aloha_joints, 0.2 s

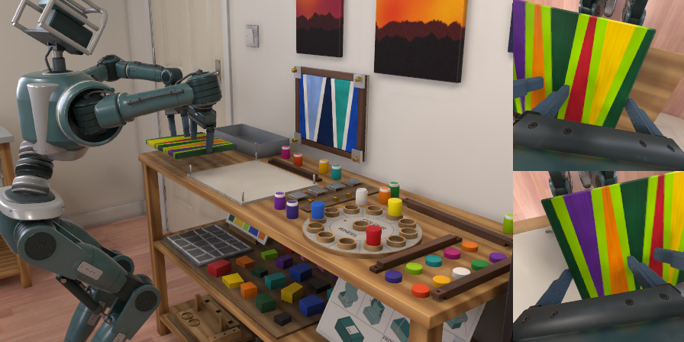R joints 104 34 -101 103 106 -74 65, 446 -81 89, -1 20 -98, -1 98 20, 100. L joints 102 35 -99 103 104 -76 67, 444 81 90, -1 -20 -98, -2 98 -20, 101. Torso joints 263. Base. Camera -377 -1723 541, 51 81 -29, 84 -54 -3
[1.782, 0.608, -1.722, 1.796, 1.820, -1.326, 1.173, 0.92, 1.814, 0.602, -1.766, 1.790, 1.842, -1.297, 1.134, 0.91, 0.263, 0.000, 0.000, 0.000]

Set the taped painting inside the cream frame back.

[1.781, 0.607, -1.719, 1.798, 1.823, -1.320, 1.174, 0.91, 1.812, 0.605, -1.762, 1.791, 1.846, -1.290, 1.132, 1.00, 0.263, 0.001, -0.028, -0.002]
